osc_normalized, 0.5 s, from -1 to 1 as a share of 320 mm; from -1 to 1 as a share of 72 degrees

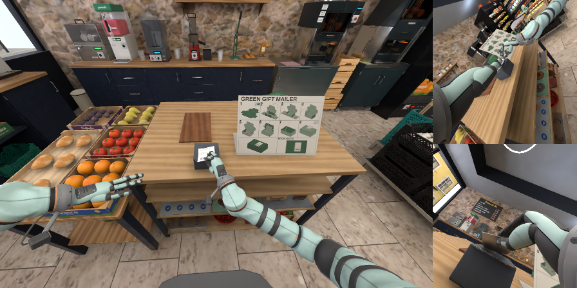R 523 9 973, 78 47 -41, 46 0 89, 0, tips 13 34 104, 17 42 105, 3 46 104. L 354 276 993, 18 -22 -96, -59 76 -28, 24, tips 47 -87 63, 22 -119 84, 4 -129 86. Base. Camera 122 -4 1419, 74 -5 -67, -6 -100 1

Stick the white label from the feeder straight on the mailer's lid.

[-0.061, 0.003, 0.182, -0.004, -0.015, -0.001, 1.00, 0.000, 0.000, 0.000, 0.000, 0.000, 0.000, 0.000, 0.000, 0.000, 0.001, 0.000, -0.001, 0.000, 0.000, 0.000, 0.40, 0.000, 0.000, 0.000, -0.001, 0.000, 0.000, 0.000, 0.000, 0.000, 0.000, 0.000, 0.000]
